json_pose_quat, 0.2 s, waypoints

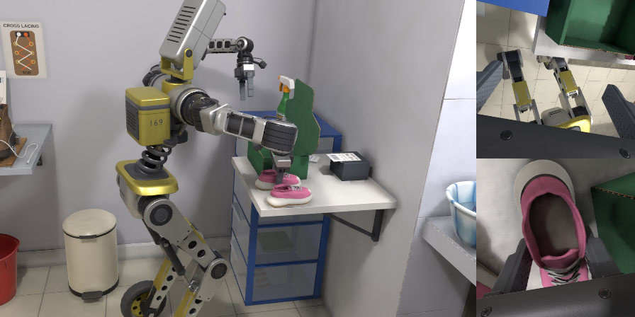R 322 -251 32, 7 19 -98, 34 92 20, 51. L 396 110 248, -10 -36 -93, -25 -89 38, 110. Base. Camera -587 -1498 722, 48 80 -37, 87 -49 5
{"right": {"position": [0.322, -0.251, 0.032], "rotation": [0.018, 0.176, 0.979, 0.101], "gripper": 0.051}, "left": {"position": [0.396, 0.110, 0.248], "rotation": [0.190, 0.972, -0.135, -0.027], "gripper": 0.110}, "base": [0.000, 0.000, 0.000]}

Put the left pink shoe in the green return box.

{"right": {"position": [0.323, -0.251, 0.057], "rotation": [0.021, 0.188, 0.976, 0.104], "gripper": 0.041}, "left": {"position": [0.396, 0.110, 0.249]}}
